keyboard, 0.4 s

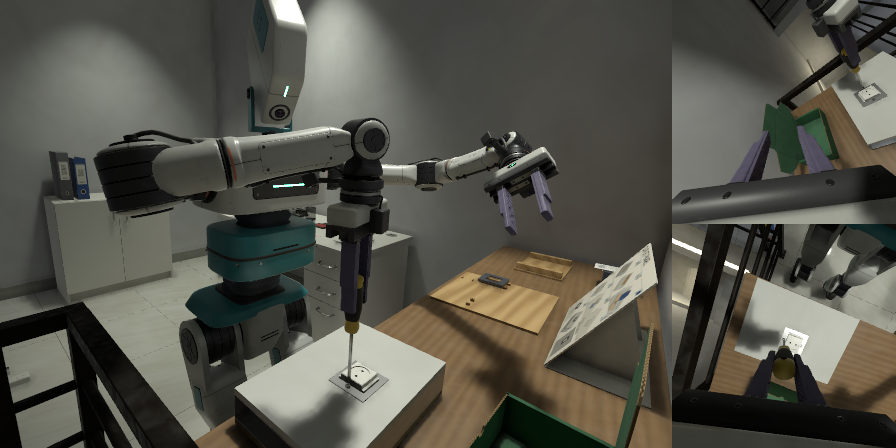R 41 248 517, 0 100 0, 48 0 88, 33. L 346 113 583, -25 48 -84, -63 58 52, 50. Base. Camera 1296, 1 23 97, 100 -4 0

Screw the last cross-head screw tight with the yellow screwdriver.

R> a1 f7 s1 e37 x10
